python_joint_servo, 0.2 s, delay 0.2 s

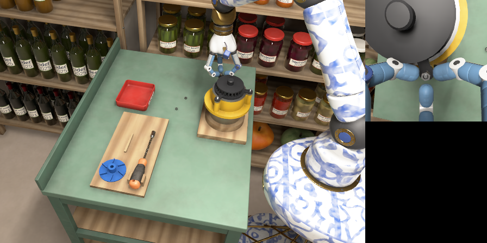R joints 35 33 -11 93 9 66 -32, 395 -297 168, -10 17 -98, 95 -28 -15, 19, tips 0 -18 132, 15 9 133, -15 9 133. Torso joints 587. Base. Camera 386 595 879, 10 -67 -73, -98 -18 3
arm.servo_j([0.617, 0.567, -0.188, 1.629, 0.162, 1.150, -0.565])
arm.gripper.move(0.019)
arm.move_thumb(0.000, -0.018, 0.132)
arm.move_index(0.015, 0.009, 0.133)
arm.move_middle(-0.015, 0.009, 0.133)
torso.move(0.587)
base.move(0.000, 0.000, 0.000)

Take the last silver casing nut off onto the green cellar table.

arm.servo_j([0.615, 0.566, -0.188, 1.633, 0.162, 1.146, -0.564])
arm.gripper.move(0.005)
arm.move_thumb(0.000, -0.010, 0.132)
arm.move_index(0.008, 0.005, 0.132)
arm.move_middle(-0.008, 0.005, 0.132)
